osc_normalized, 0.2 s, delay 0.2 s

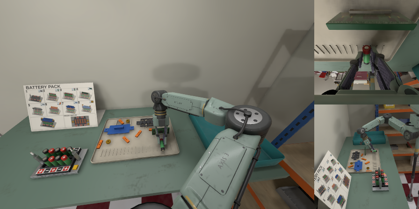R 611 -81 47, -44 1 -90, -1 -100 0, 20. Base. Camera 243 -11 561, 81 -10 -58, -12 -99 0

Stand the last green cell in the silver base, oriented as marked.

[0.047, 0.285, 0.033, 0.032, -0.264, 0.169, 0.99, 0.000, 0.000, 0.000]
